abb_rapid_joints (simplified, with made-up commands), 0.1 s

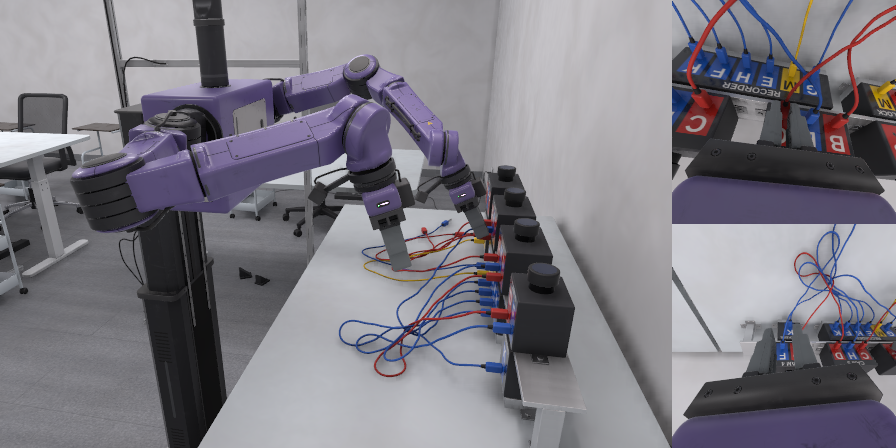R joints 83 81 108 110 -60 -102 46, 503 -378 1113, 29 7 -95, -25 97 0, 26. L joints 109 4 52 70 -70 -60 84, 655 14 1010, 46 0 -89, 0 100 0, 13. Torso joints 829. Base. Camera 560 -1086 1446, -20 91 -37, 98 21 -1
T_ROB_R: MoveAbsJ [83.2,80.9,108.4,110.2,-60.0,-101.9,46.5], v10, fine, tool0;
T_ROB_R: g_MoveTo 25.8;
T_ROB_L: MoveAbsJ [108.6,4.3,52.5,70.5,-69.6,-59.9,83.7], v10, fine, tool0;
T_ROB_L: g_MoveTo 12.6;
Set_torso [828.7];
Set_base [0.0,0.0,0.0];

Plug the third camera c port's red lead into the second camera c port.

T_ROB_R: MoveAbsJ [83.1,80.5,108.3,109.6,-60.1,-101.8,46.3], v30, fine, tool0;
T_ROB_L: MoveAbsJ [107.2,3.4,52.7,67.1,-69.3,-59.7,81.7], v150, fine, tool0;
T_ROB_L: g_MoveTo 0.5;
Set_base [0.1,0.0,0.0];
